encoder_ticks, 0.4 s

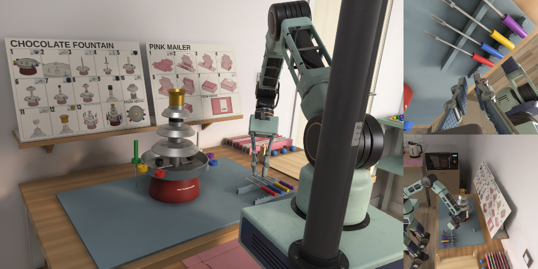R joints 12 47 -13 88 15 76 1, 433 -123 936, -42 28 -86, -53 -84 -1, 17. Torso joints 403. Base. Camera -390 497 1358, 86 -42 -29, -42 -90 5
2186,2586,1899,3051,2219,2916,2057,17,403,0,0,2048

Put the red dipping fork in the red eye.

2179,2423,1913,3317,2119,2576,1840,17,403,0,0,2048
